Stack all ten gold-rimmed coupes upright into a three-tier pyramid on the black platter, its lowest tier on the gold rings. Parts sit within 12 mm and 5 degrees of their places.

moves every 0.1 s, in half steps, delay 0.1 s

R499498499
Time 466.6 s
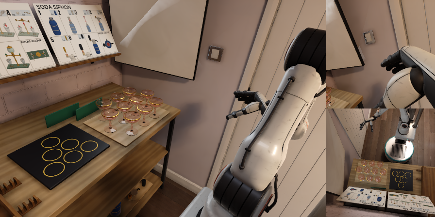C530 R603609467433551554540463584136t521485675i530648677m506649678r482650673l460647646e585519355

hold
Ri501500500m501500500r500485502l500497502
Ri503500500m502500500r501441491l502469509
Rm503500500r502418458l509424494
Ri502501500r503434425l510416453
Rr502473443l505453435
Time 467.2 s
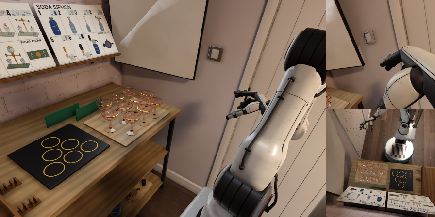C530 R603609467433551554540463584136t521485675i533649677m509649678r484561626l468565634e585519355

Rr501495474l502490452
Rr501500496l500501485
Ri500499500r501500493l501500494
R494492497499498501500t500506502i500494501m500494500r500501494
R490478496496496504500t500511501i501496500m500488500
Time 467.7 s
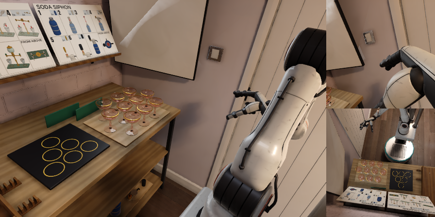C530 R603609467433551554539463584136t521484675i533644678m509649678r486557596l470555586e585519355

R478460494492490509500t500510501i501501499
R467444489484484515500t500504500i501505498
R458440487477482520500t500501500
R457444485473484519500
R457452485470486516500
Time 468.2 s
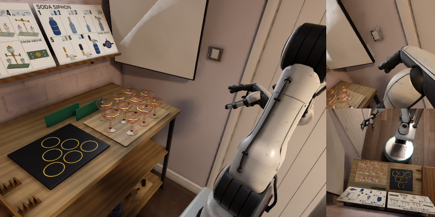C530 R593596464420548536532484593120t522495677i533636681m509637678r486557594l470555585e578516349

R457460485468488515500t500504501i500508498m500498500r500500499l500500499
R457468485465490512500t500513502i500504499m500493500r500500496l500501497
R457472488465492509500t500499500i500504498m500501500r500500499l500500501
R457476488464494508500m500503500r500500501l500500501
R457484488463496505500i500500499
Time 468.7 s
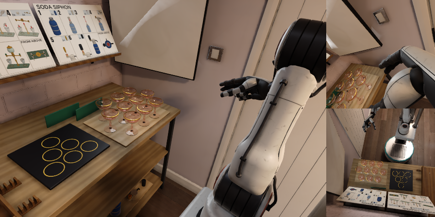C530 R581587459412546513525519595119t522498677i533641679m509636678r486557593l470556584e572514344

R458486490463498502500i500497499
R458490492462500501500
R460494494463504499500t500506501i500499501m500496500r500500499l501500499
R458496492464506495500t500516502i500495502m500492500r500500496l501500496
R458498492466506493500t500498499i500499500m500501500r500500501l501500500
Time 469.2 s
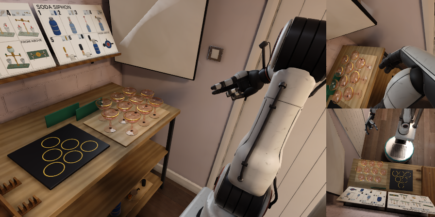C530 R571585456412548500526549583115t522500678i533639679m509635678r486557593l470556584e569514342

R459502495464508492500r500500502l500500502
R457506497465510488500
R457508497467512486500
R456510498469514483500
R456514498471516482500
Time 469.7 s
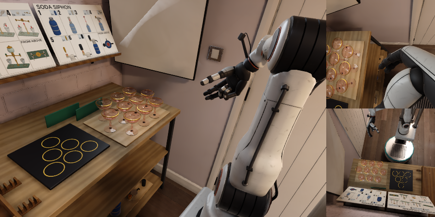C530 R560587454417555492540569560120t521496676i533637678m509637678r486557594l470556585e567514340

R450516499472516480500
R450520499476516479500
R448522499480518474500
R445524499483518474500
R438528498486518471500
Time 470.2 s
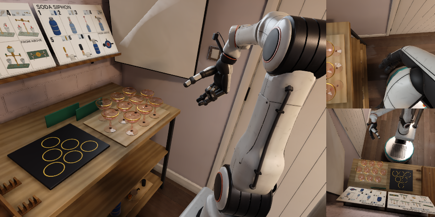C530 R548593454429570491563569535120t522496676i533638678m509637678r486557594l470556585e565514341

R433530497490518469500
R427530494497518468500
R424534492501516466500
R416536486507514466500
R410536484511510467500
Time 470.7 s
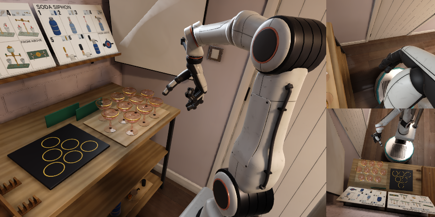C530 R528604453456590499588544518120t522496676i533638678m509637678r486557594l470556585e560514346

R402536477517506469500
R399538472521504470500
R402538463524500476500
R398542455527494479500
R411544453524492482500
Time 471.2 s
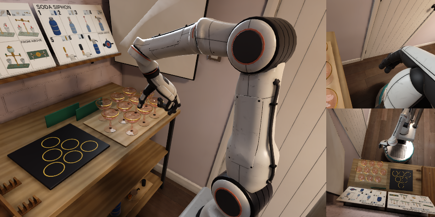C530 R502615446482596520596513523120t522495676i533638678m509637678r486557594l470556585e549516350

R428546452519490485500
R452540460514490491500
R477530472508494494500
R494516486503498497500
R501508496
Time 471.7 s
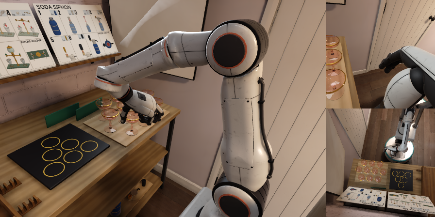C530 R490624437491595531596499529120t522495676i533638678m509637678r486557594l470556585e541518351

hold
hold
hold
hold
hold
R503496500
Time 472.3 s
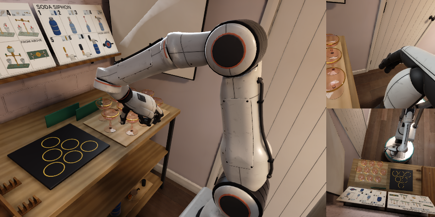C530 R490625437491595531596500529120t522495676i533638678m509637678r486557594l470556585e541518351

hold
hold
hold
B501499500
B505494500
R503500500 B512484500
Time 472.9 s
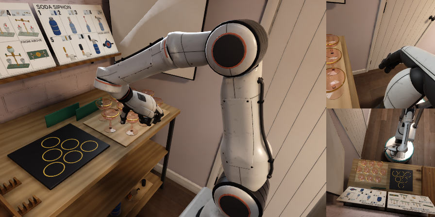C530 R490624438491595531596500529120t522495676i533638678m509637678r486557594l470556585e541518352

B519472500
B526463500
B532456500
B535452501
B535451501
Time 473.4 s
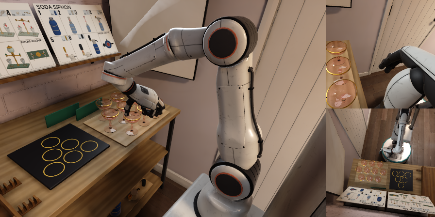C530 R492624461491595531596500529120t522495676i533638678m509637678r486557594l470556585e543518377

B535451500
B533454500
B529460500
B523467500
B516478500
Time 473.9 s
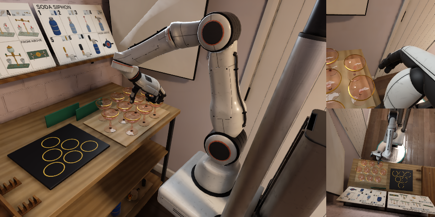C530 R494625491491595530596500530120t522495676i533638678m509637678r486557594l470556585e545518406

B509488500
hold
hold
hold
hold
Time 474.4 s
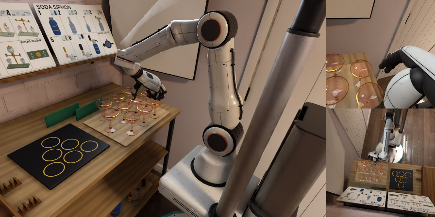C530 R495624496491595530596500530120t522495676i533638678m509637678r486557594l470556585e545518409

hold
hold
hold
R503508503t500506500i500496500m500495500
R503522505
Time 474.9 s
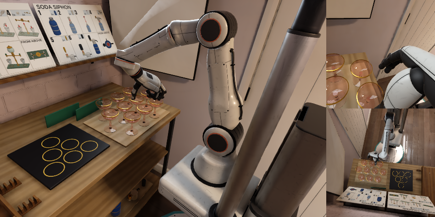C530 R494625497491595531596500530117t522497676i533636678m509636678r486557594l470556585e545518410

R503542508t500506500i500496500m500495500
R503556508t500506500i500496500m500495500
R503558505t499506500i500496500m500495500
R501550501t499505500i500496500m500495500
R503542500t500505500i500496500m500495500
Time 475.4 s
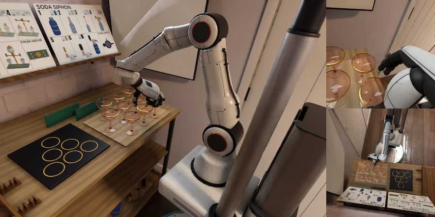C530 R495639498491595531596500529099t521507676i533629678m509627678r486557594l470556585e539521415

R503532500t500505500i500496500m500495500
R503520500t500505500i501496500m500495500
R501512499t500499500i501496500m500495500
Ri500496500m500495500
Ri500496500m500495500
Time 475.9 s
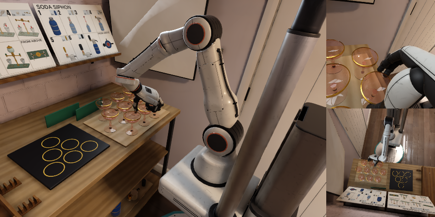C530 R495645498491595531596500530089t521510676i534622678m509619678r486557594l470556585e536523416

Ri500496500m500495500
Ri500496500m500495500
Ri500495500m500495500
Ri500495500m500495500
Ri500495500m500501500
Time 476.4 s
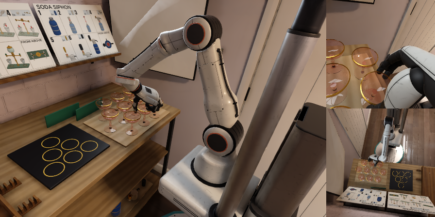C530 R495645498491595531596500530083t521509676i534615678m508611678r486557594l470556585e536523416

Ri500495500
Ri500495500
Rt500505500i500499499m500497499
Rt500511500i499498499m500494499r500501497l501500497
Rt501515500i499496500m500493499r500500496
Ri499493500r500500496l501501496
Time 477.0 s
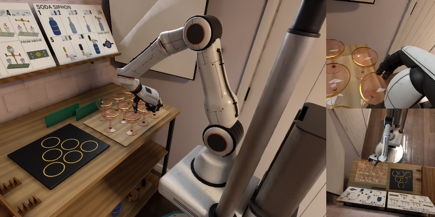C530 R495645498491595530596500530079t521512676i534613678m508610677r486557592l470556583e536523416

Rt501513500i500491499m500493499r500500496l501501496
R503496500r500500496
R503484500r500501496l500501497
R505472497r500501496l500501497
R522460485500498500500
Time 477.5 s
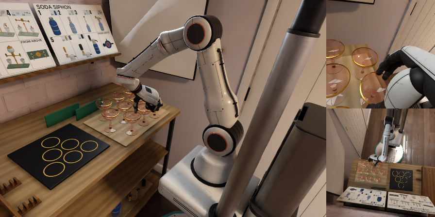C530 R495644498491595530595500530077t521512677i534612678m509609678r486557586l470557578e537522416

R542454468500494500500r499501496l500501497
R559452446500486500500
R561460429500480500500r499501497l500501497
R549468412500478500500
R530476401500476500500r500502499
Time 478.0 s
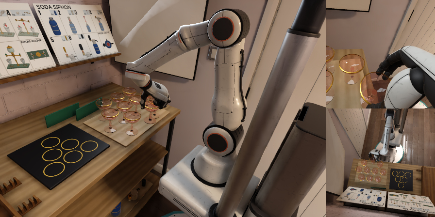C530 R506633487487595530592500539077t521512677i534612678m509609678r486559581l469559573e555515403

R501486397499476499500
R480492396499474499500
R459496402499472499500
R442498408497472497500
R427498419496470499500
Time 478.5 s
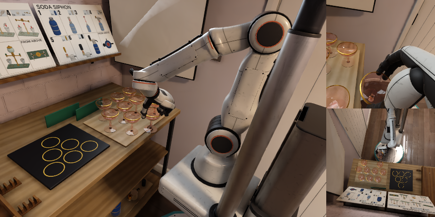C530 R504629460480594527580499560077t521512677i534612678m509609678r486560580l469559572e575514391

R417498431497468500500
R409498440497468500500
R403498446496468502500
R402498447496468502500
R402500447496466502500
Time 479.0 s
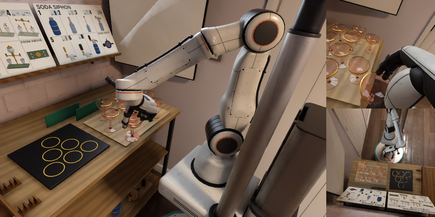C530 R479628440475595520558498582077t521512677i534612678m509609678r486560580l469559572e565514394

R402500447499466501500
R403500446499468501500
R403498443497468503500
R405494444497468503500
R406492449497470503500
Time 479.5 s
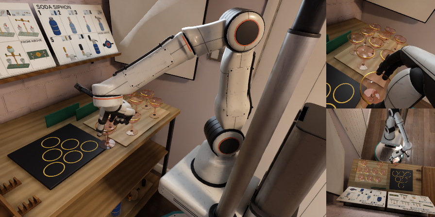C530 R453629425471595511531499595077t521512677i534612678m509609678r486560580l469559572e552515392

R404492449497470503500
R402498447499472501500
R405508447499474501500
R405520447499474504500
R409530451499474504500
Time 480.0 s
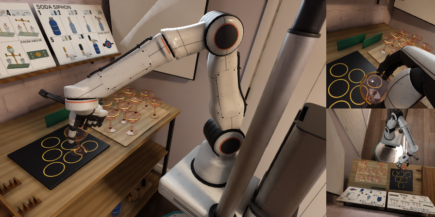C530 R427629410470595503506499600077t521512677i534612678m509609678r486560580l469559572e536520388

R421534456499478504500
R434536465499484501500
R455530476499490501500
R477522487
R493510493
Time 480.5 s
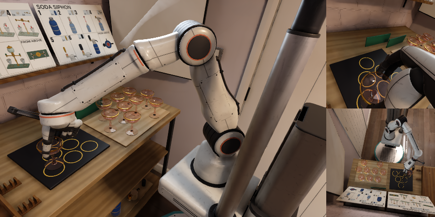C530 R410638401470595498491499600077t521512677i534612678m509609678r486560580l469559572e525525385

hold
hold
hold
R503506503499500501500
R503516503
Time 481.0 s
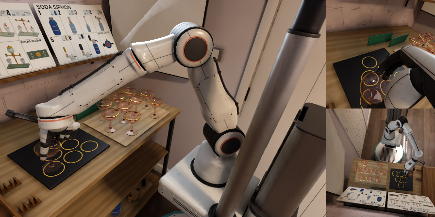C530 R409639400468595498491500600077t521512677i534612678m509609678r486560580l469559572e523526385

R503520503497500500500
R503516503
R503512503t502514500i499493500r500501499
R504508501
hold
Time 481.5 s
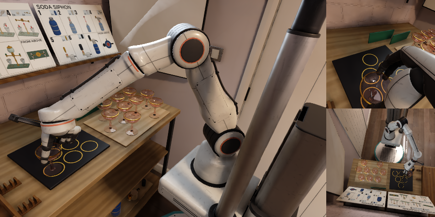C530 R409644400468595496491501600077t522512677i534612678m509609678r486561580l469559572e521527385

R504500501
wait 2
Rt500507500i499496500m500497500
R501500501499500499500t499500500i500500501m500499500
Rt500499500i500501500m500501500
R501498501t500499500i500502500m500502500
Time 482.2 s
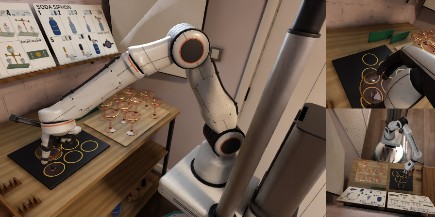C530 R409645400469595496491501600080t522510677i534613679m509610678r486561579l469559572e521527385

Rt500499500i500502499m500503500
Rt500498500i500503500m500503500
R503498500t500492500i500511500m500512500r500500504l501498504
R503496500t500488500i500516500m500518500r500498505l500498505
R503484500t500489500i500514500m500517500r500497509l501498508
R504470501t500495500r500498507l501498506
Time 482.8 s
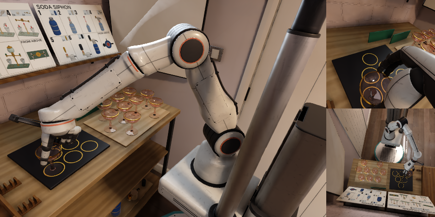C530 R409644400469595496491501600102t522502677i534626679m509624678r486560583l469557576e521527385

R510456509500502500500t500501500r499500505l500500504
R520448520500506500500t500503500r500500503l500500502
R539446540500512500500r500500503l501500503
R558452558500516500500l501500502
R569464570500522500500r500499502l501500502
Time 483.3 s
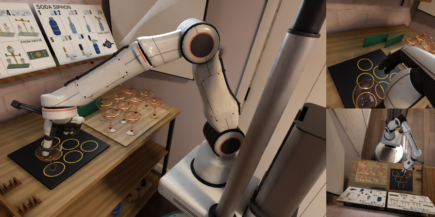C530 R415632407469595498497501600112t522499677i534633679m509633678r486558592l470556584e532521388

R574476574501524499500
R572490575503524500500
R574496577503526500500
R577498579501528499500
R575494578501530499500
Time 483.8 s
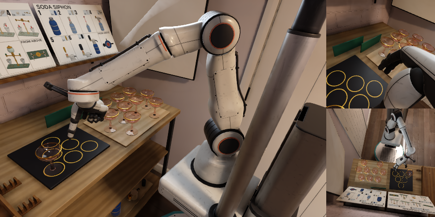C530 R434628427468595505520501598112t522499677i534633679m509633678r486557594l470556585e544517393

R574494577501530499500
R572496575501528499500
R574496577501528499500
R577494579503528500500
R577494579503528500500
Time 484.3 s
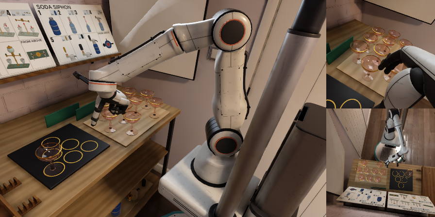C530 R454627448471595513545501590112t522499677i534633679m509633678r486557594l470556585e552515396

R574496577501528499500
R574504577503526497500
R569518573504522498500
R560532565503520500500
R548540551501516499500
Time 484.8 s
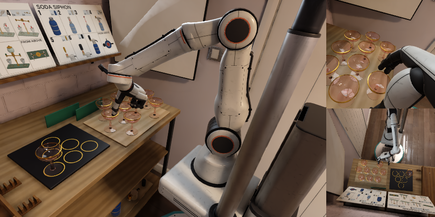C530 R474628469474595520564501577112t522499677i534633679m509633678r486557594l470556585e555515398

R531536531501510499500
R515526516
R506514505
hold
hold
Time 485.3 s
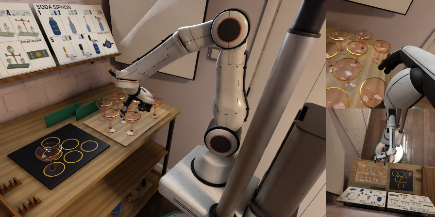C530 R480636475476595521568501573112t522499677i534633679m509633678r486557594l470556585e552515400

hold
R503512500t500502500m500497500
R504526501t500504500i500498500m500495500
R504534501m500495500
R503534500t499504500i500497500m500495500
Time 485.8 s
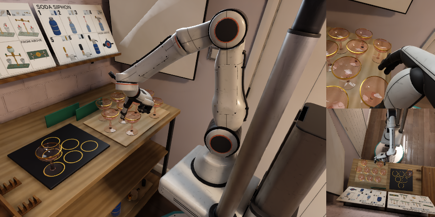C530 R480640475476595522568500573107t522502677i534632679m509629678r486557594l470556585e549516402

R501526499t499504500m500495500
R503516500i500497500m500495500
R503506500t500503500m500495500
Rt500503500i500498500m500495500
Rt500503500i500497500m500495500
